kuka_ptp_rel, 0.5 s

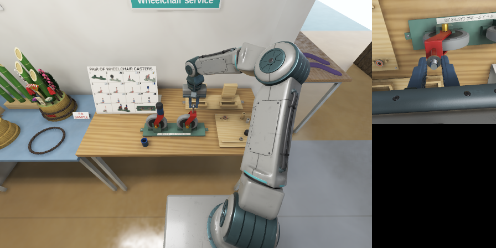R joints 21 48 50 92 -41 60 41, 605 111 206, 1 0 -100, -1 100 0, 23. Torso joints 600. Base. Head 0 51. Camera -1 150 798, 63 0 -78, 0 -100 0

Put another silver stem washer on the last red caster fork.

PTP_REL {A1 -1.38, A2 3.09, A3 -2.58, A4 1.24, A5 -2.77, A6 -4.10, A7 1.94}
GRIP(0.0)
